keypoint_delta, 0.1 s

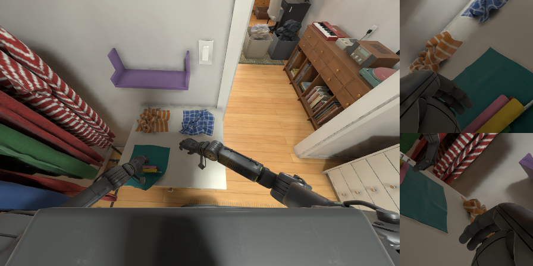R -70 659 304, -30 94 16, -83 -34 44, 30, tips 13 18 104, 18 61 105, 3 61 105, -11 61 103, -23 62 91. L -273 674 218, 0 100 1, -11 1 -99, 40, tips 13 -13 105, 17 -65 106, 3 -66 105, -10 -66 102, -23 -68 92. Base. Head 0 57. Camera 1547, 1 84 53, 100 -1 0

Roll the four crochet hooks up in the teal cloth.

R500500500504502498496498502t500500500l500500500 L493495481505501529498500483t500487500i500513500m500512500r500512500l500510500 B500500500
